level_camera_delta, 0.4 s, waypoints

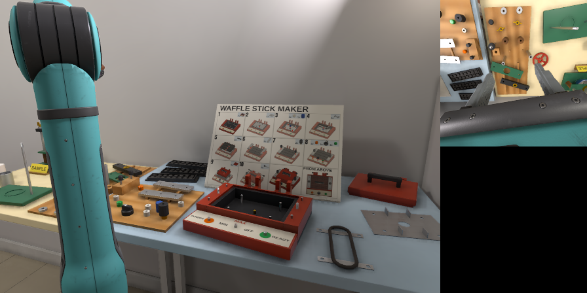R -519 63 943, 0 100 0, -99 0 14, 74. Camera 368, -1 24 97, 100 2 0

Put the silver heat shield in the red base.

R662537457500502499500
